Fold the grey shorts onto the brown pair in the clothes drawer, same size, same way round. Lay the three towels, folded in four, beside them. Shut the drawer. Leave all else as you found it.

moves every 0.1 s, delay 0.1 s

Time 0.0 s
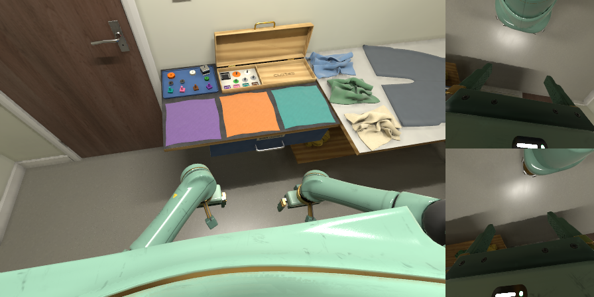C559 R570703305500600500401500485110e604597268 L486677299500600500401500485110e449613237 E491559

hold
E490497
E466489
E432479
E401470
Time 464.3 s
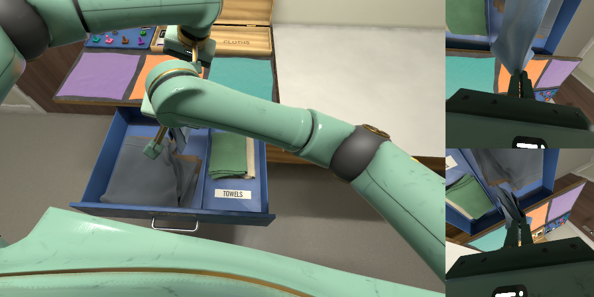C561 R471602328473584547406466506006e555575288 L474602366468593520406466506004e428542321 E511560

R500523500e494538493 L500523500e500514505
R500526500e493540491 L500526501e500516506
R500524499e493538492 L500524500e500517506
R500520499e493534494 L500520499e499515506
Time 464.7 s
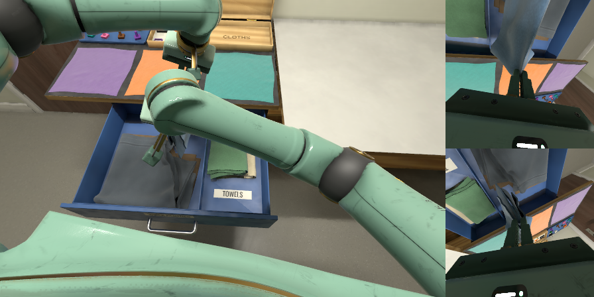C561 R470604325473584547406466506006e551583281 L473604363468593520406466506004e427540320 E511560

R500518499e491534493 L500517500e499513506
R500518499e488537489 L500518500e499513506
R500514499e483538486 L500513500e498509506
Re480531482 L499505499e499502504
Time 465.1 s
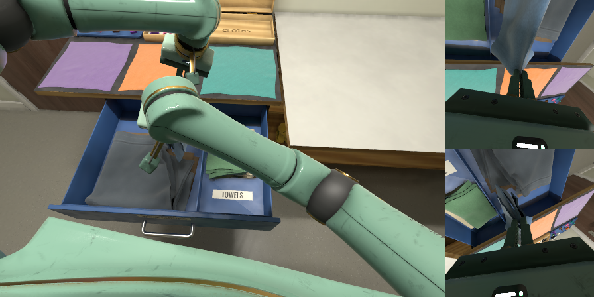C561 R470602321472584547406466506006e545589273 L472602359468593520406466506004e426535319 E511560

hold
Re494504494
L501499499
hold
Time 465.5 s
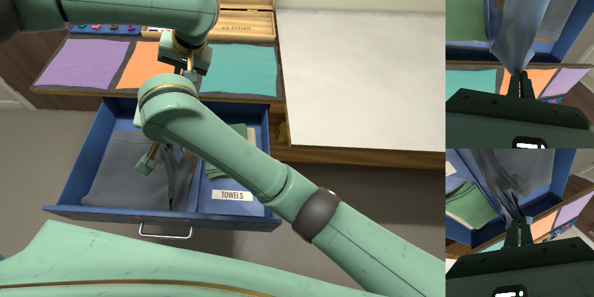C561 R470601320473584547406466506006e541592269 L472601358468593520406466506004e426534319 E511560

hold
R500500499
hold
hold
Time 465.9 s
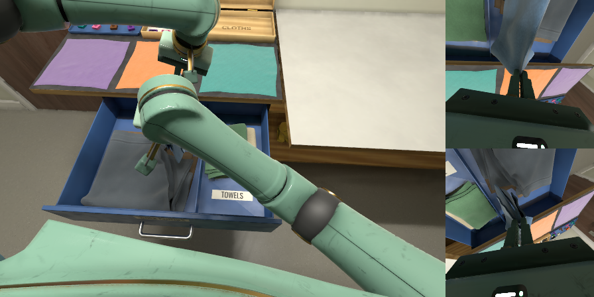C561 R470601320473584547406466506006e542592269 L472601358468593520406466506004e426534319 E511560

hold
hold
hold
hold
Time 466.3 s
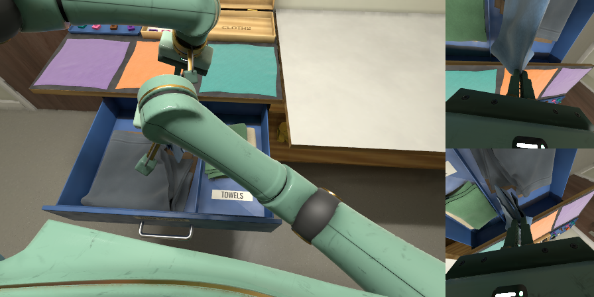C561 R470601320473584547406466506006e542592269 L472601358468593520406466506004e426534319 E511560

hold
hold
R497509500500500501500 L497509501500500501500
R495519500500500502500 L495519501
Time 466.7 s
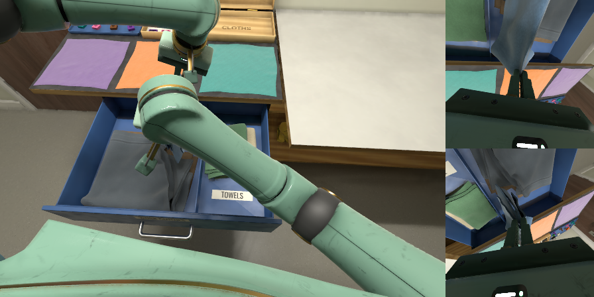C561 R469604321472584547406465506006e542593269 L472604359467592519406465506004e426535319 E511560

R494523501500500502500 L494523501500501502500
R495521500500500502500 L495522501501501502500
R497520500499500502500 L497520501
R498519500499500503500 L498519501501500502500
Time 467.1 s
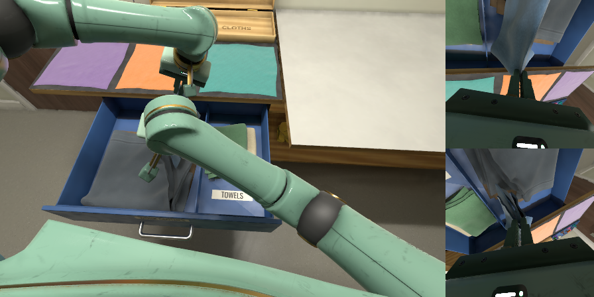C561 R467612321470583547407463507006e545594268 L470612359466592520407464507004e426541319 E511560

R498519500500500503500 L498519501
R500518499500500503500 L499518500500501502500
R501516499e509502499 L501516500500501502500
R501515499500500502500 L502516500
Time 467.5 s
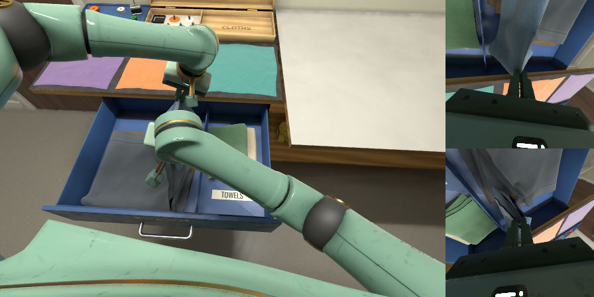C561 R467621321468582547409460507006e548596267 L470622360463591520408461507004e429546319 E511560

R503514500500500503500 L503515500501500502500
R503513499 L503514499
R503507499 L503507500501501501500
R501502499
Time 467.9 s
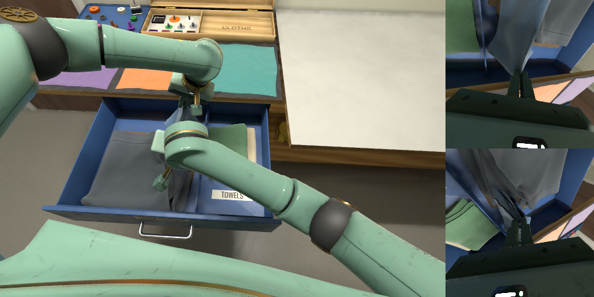C561 R468626321466582547409458507006e551597266 L471626360461590521409459507004e432549319 E511560

hold
hold
hold
hold
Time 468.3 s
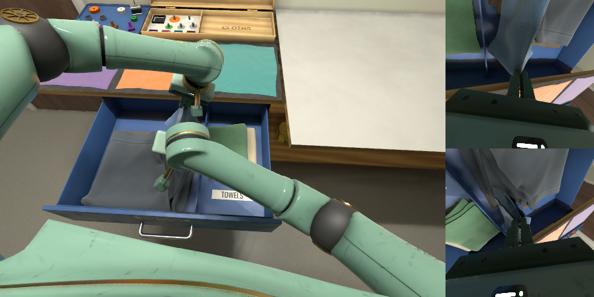C561 R468626321466582547409458507006e551597266 L471626360462590521409459507004e432549319 E511560

hold
hold
hold
hold
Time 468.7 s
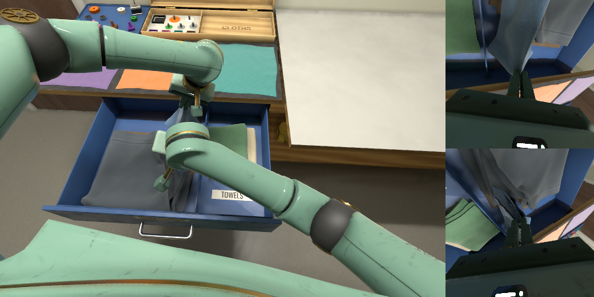C561 R468626321466582547409458507006e551597266 L471626360462590521409459507004e432549319 E511560

hold
hold
R507502498 L507503499
R515504498 L515506498
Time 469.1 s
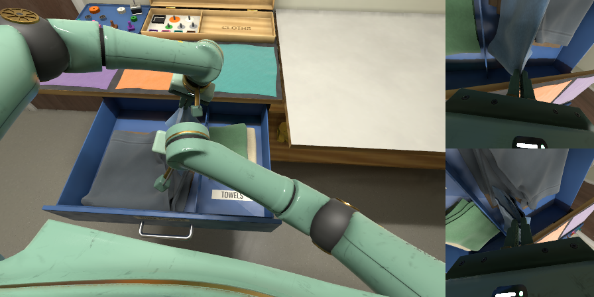C561 R469626321466582547409458507006e552598266 L472627359462590521409459507004e433550319 E511560

R519506498499500500500 L519507498
R520506498499500499500 L521507498
R527509497499500497500e522503497 L527509498500500498500
R535513496498500496500e528503496 L535512497500500496500
